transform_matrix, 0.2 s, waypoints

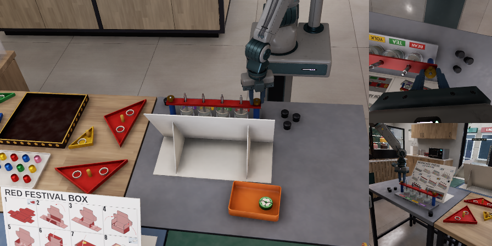R 456 -67 119, 0 0 -100, -28 96 0, 29. Base. Camera 1677 3 1202, -69 -20 -69, -19 98 -10
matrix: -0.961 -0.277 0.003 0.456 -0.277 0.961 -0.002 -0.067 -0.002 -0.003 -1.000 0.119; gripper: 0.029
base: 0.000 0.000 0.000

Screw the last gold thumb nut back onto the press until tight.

matrix: -0.497 -0.868 -0.004 0.455 -0.868 0.497 -0.007 -0.068 0.008 0.000 -1.000 0.120; gripper: 0.039
